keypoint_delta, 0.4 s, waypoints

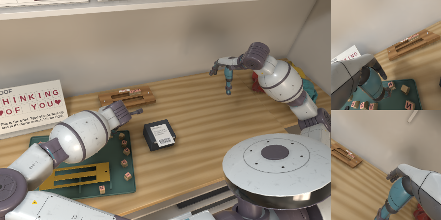R 356 772 949, 0 100 0, -39 0 92, 119, tips 21 -14 152, 30 130 154, 6 130 155. L -138 943 756, 0 100 1, 58 1 -82, 15, tips 21 -33 153, 23 -83 154, 9 -54 93. Base. Camera 1018, 9 72 69, 99 -12 0

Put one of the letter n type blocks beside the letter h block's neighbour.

R500500500500500500500500500 L497533508503500494498501501t500499500i500500500m500500500 B500500500
